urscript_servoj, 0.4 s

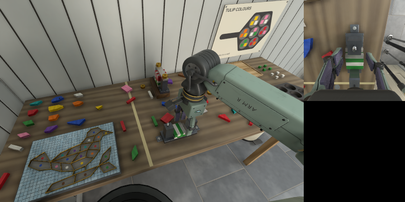R joints 108 100 -72 129 -71 97 -66, 488 -232 58, 0 0 -100, -100 0 0, 59. Torso joints 615. Base. Camera 234 -24 487, 67 -21 -71, -30 -95 0
servoj([1.8886, 1.7494, -1.2568, 2.2553, -1.2332, 1.6895, -1.1529])
rq_move(130)
set_torso([0.615])
set_base([0.000, 0.000, 0.0000])

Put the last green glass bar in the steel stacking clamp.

servoj([1.8290, 1.8471, -1.1182, 2.1467, -1.0825, 1.7766, -1.1465])
rq_move(136)
set_base([0.000, 0.000, -0.0002])
